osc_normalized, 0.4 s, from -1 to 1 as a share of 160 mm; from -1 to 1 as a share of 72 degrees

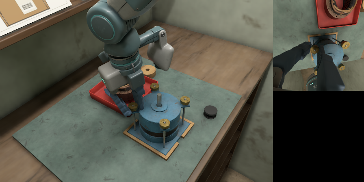R 554 -221 120, -8 -11 -99, -69 -71 13, 23. Camera 412 180 545, 25 -70 -66, -96 -28 -6

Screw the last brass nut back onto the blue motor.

[-0.017, 0.063, -0.007, 0.008, -0.004, -0.679, 0.99]
